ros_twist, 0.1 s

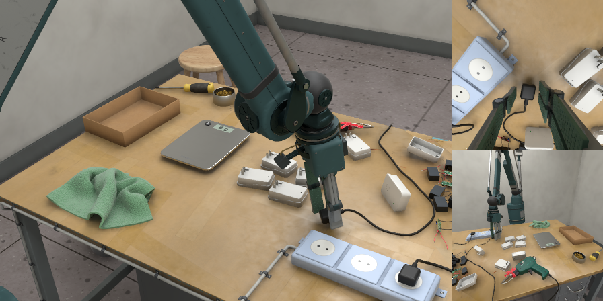R 335 -738 45, 0 -17 -98, 100 2 -1, 56. Camera -624 -349 856, 83 -14 -53, -20 -98 -5

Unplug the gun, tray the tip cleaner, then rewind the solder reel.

twist: {linear: {x: 0.000, y: -0.001, z: 0.079}, angular: {x: 0.07, y: -0.05, z: 0.00}}
gripper: {position: 0.056}
